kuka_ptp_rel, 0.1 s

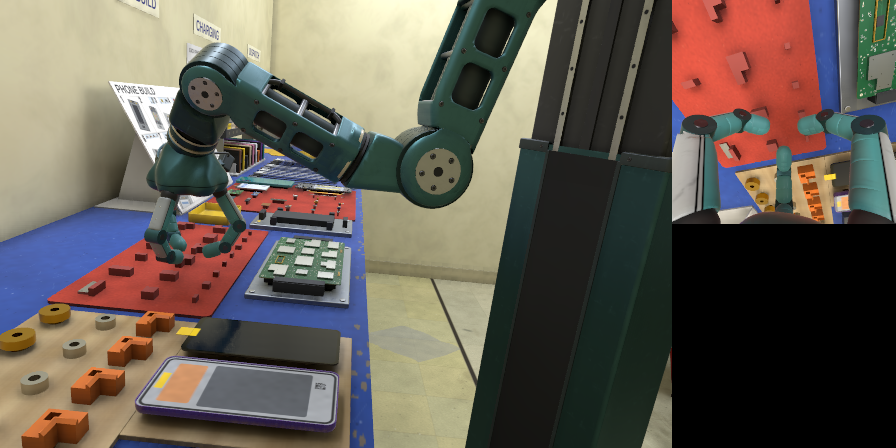R joints 16 8 107 -31 -88 -134, 425 -158 44, -1 0 -100, -36 93 0, 36, tips 0 -26 136, 22 13 136, -23 13 136. Torso joints 716. Base. Camera 474 457 262, -38 -89 -25, -93 37 9

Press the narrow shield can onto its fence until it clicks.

PTP_REL {A1 -0.23, A2 3.02, A3 -4.38, A4 1.30, A5 2.34, A6 -1.36}
GRIP(35.6)
